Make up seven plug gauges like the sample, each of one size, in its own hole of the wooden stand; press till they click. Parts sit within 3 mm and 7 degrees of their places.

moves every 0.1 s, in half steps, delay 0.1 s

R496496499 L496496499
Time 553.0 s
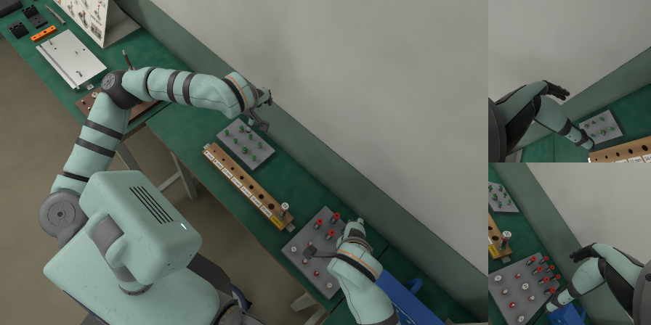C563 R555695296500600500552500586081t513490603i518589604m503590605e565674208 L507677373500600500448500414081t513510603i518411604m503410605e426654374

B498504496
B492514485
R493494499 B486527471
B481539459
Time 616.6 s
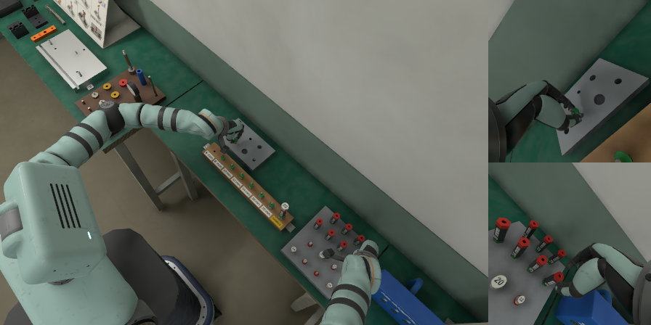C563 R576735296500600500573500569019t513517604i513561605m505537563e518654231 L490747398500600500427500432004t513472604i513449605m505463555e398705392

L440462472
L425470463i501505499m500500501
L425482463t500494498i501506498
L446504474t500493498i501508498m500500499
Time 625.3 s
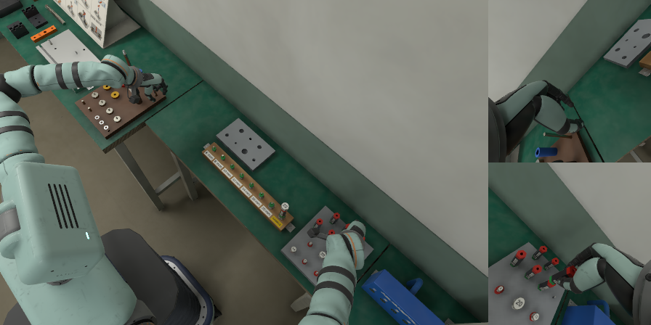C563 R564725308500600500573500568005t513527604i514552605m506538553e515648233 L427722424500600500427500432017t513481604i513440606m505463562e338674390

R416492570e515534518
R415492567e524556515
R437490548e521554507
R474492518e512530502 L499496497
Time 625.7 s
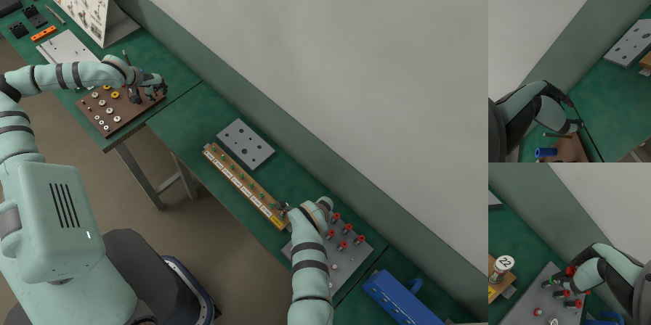C563 R547723323500600499573500568005t513527604i514552605m506538553e518654237 L427722424500600500427500432017t513481604i513440606m505463562e338674390

R493496501e503508504
hold
hold
hold
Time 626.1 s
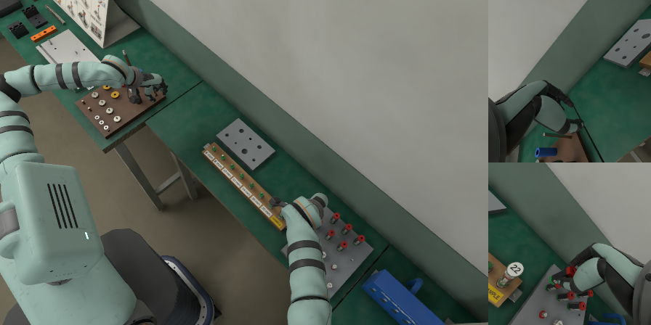C563 R545723324500600500573500568005t513527604i514552605m506538553e519657237 L427722424500600500427500432017t513481604i513440606m505463562e338674390

hold
hold
R499496497503500499500
hold
R499496497500500500500
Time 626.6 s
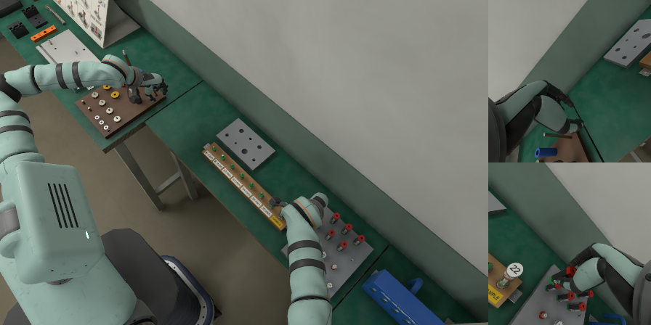C563 R545723324500600500573500568005t513527604i514552605m506538553e519657236 L427722424500600500427500432017t513481604i513440606m505463562e338674390

R500484488
R500468479e493478484
R501458464e488466473
R499456452e486466460
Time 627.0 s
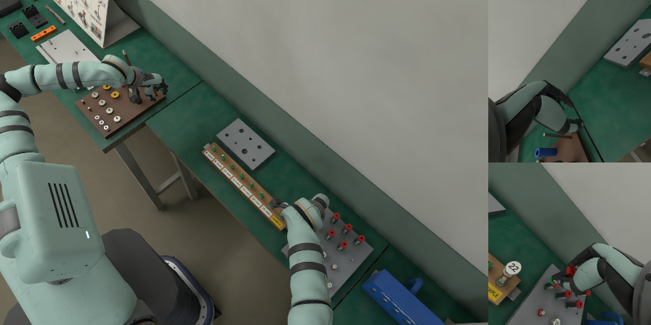C563 R545720322500600500573500568005t513527604i514552605m506538553e519655234 L427722424500600500427500432017t513481604i513440606m505463562e338674390

R500456443e485472448
R504458436e487486440
R505458434
R503460433500498500500
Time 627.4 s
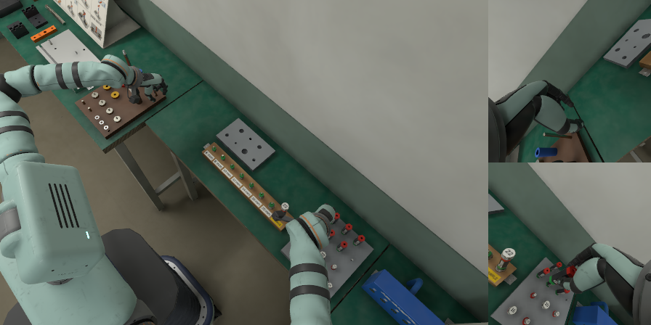C563 R545711310500600501573499568005t513527604i514552605m506538553e515649222 L427722424500600500427500432017t513481604i513440606m505463562e338674390

R501464441
R501470453
R501480473t502510497i501489496
hold
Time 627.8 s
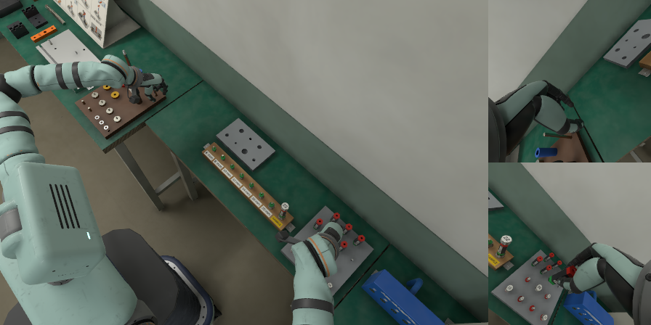C563 R546703298501600502573499569005t513527604i514552605m506538553e513651209 L427722424500600500427500432017t513481604i513440606m505463562e338674390

hold
hold
hold
hold
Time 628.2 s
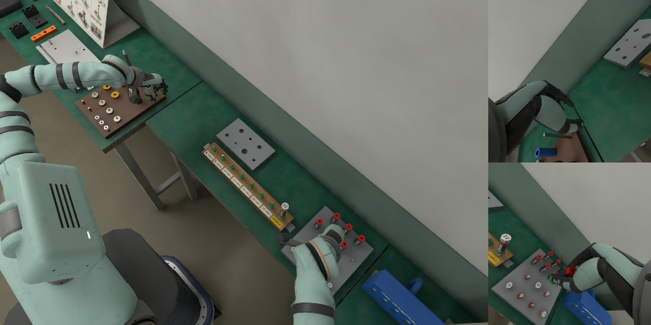C563 R546703297500600501573499569005t514527604i513552605m506538553e512651208 L427722424500600500427500432017t513481604i513440606m505463562e338675390

Re495482509
Re489470512
Re485466515
Re484466516
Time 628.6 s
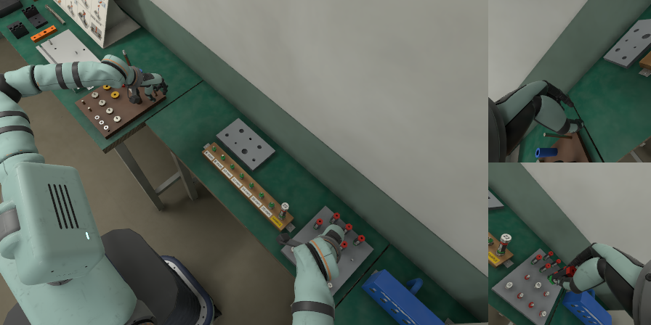C563 R546703297500600501573499569005t514527604i513552605m506538553e511648209 L427722424500600500427500432017t513481604i513440606m505463562e338674390

Re480460519
Re475454525
Re472452530
R501500487e481472514
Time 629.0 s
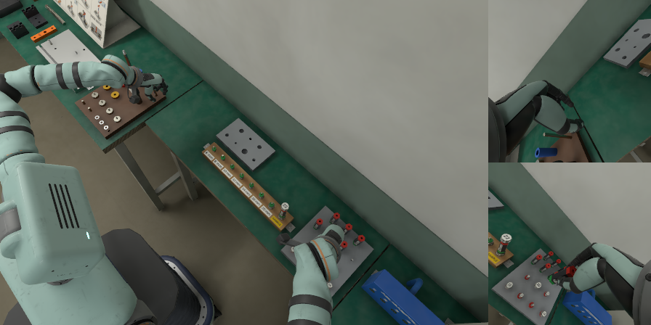C563 R546703297500600501573499569005t514527604i513552605m506538553e505637213 L427722424500600500427500432017t513481604i513440606m505463562e338674390

R508508465t500510497e498506478
R516516442
R521522425
R520524422
